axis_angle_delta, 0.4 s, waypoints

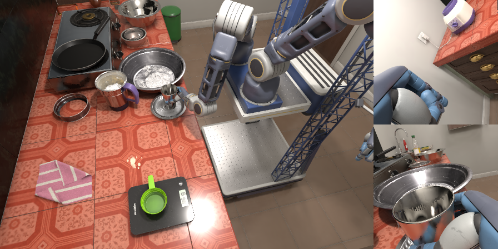R 582 36 89, 81 -34 -49, -38 -93 2, 55, tips 14 7 105, 18 74 105, 3 74 105, -11 73 102. L 70 547 211, 18 17 -97, -69 -68 -25, 0, tips 18 -37 67, 14 -40 105, 6 -36 62, -8 -33 56. Camera 666 758 820, -14 -59 -79, -97 22 0

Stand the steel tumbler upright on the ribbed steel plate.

right position: -0.1 0.0 -1.9; rotation: 0.77 0.64 0.01 0.3; gripper: 4.0; thumb: 0.2 4.5 -1.4; index: -0.1 -2.5 -0.4; middle: 0.1 -1.6 -0.2; ring: 0.0 -0.5 0.0
left thumb: 0.0 0.0 0.1; index: 0.0 -0.1 0.0; middle: 0.0 0.0 0.1; ring: 0.0 0.0 0.0
